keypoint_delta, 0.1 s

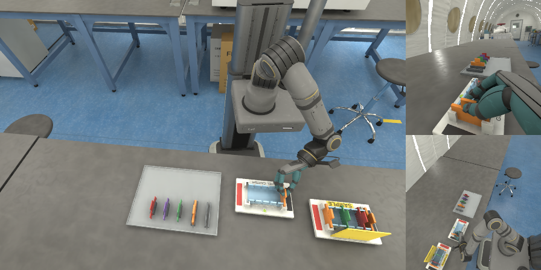R 253 658 247, -16 65 -74, -99 -10 12, 2, tips 13 34 104, 18 49 106, 3 48 105. Camera 1576, -2 81 59, 100 2 0

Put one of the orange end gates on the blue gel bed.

R500503501495499500504500499t500508498i500496499m500497499
